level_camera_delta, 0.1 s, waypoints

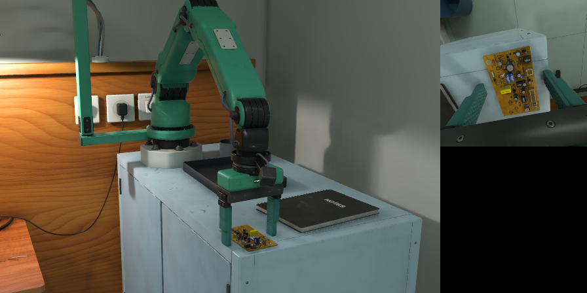R 55 368 875, 0 100 0, -88 0 -48, 85. Camera 380, 0 23 97, 100 -1 0

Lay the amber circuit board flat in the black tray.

R500500500500501500470
